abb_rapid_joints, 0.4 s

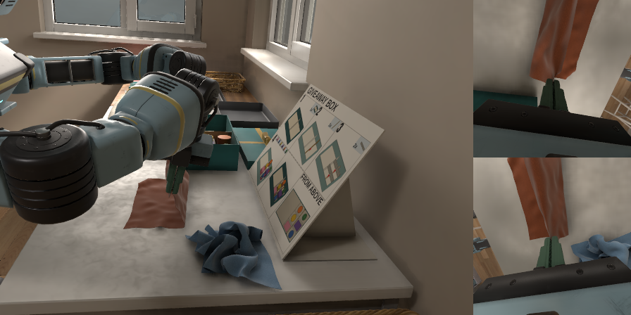R joints 125 22 -80 82 102 -96 -28, 550 -66 92, -17 17 -97, 98 1 -17, 2. L joints 126 35 -81 89 103 -97 -34, 547 160 93, -16 -16 -97, -99 0 16, 2. Torso joints 265. Base. Camera 552 -815 444, 15 92 -35, 99 -14 7
T_ROB_R: MoveAbsJ [125.0,21.7,-79.6,81.7,101.5,-96.2,-27.8], vmax, fine, tool0;
T_ROB_R: g_MoveTo 1.9;
T_ROB_L: MoveAbsJ [126.1,35.2,-81.2,88.7,103.1,-97.1,-33.6], vmax, fine, tool0;
T_ROB_L: g_MoveTo 1.9;
Set_torso [264.6];
Set_base [0.0,0.0,0.0];

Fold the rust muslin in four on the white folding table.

T_ROB_R: MoveAbsJ [122.5,22.0,-80.5,84.4,104.0,-98.7,-24.6], vmax, fine, tool0;
T_ROB_R: g_MoveTo 2.9;
T_ROB_L: MoveAbsJ [123.9,35.4,-82.2,92.7,105.0,-99.2,-29.7], vmax, fine, tool0;
T_ROB_L: g_MoveTo 3.4;
Set_base [0.0,0.2,0.0];
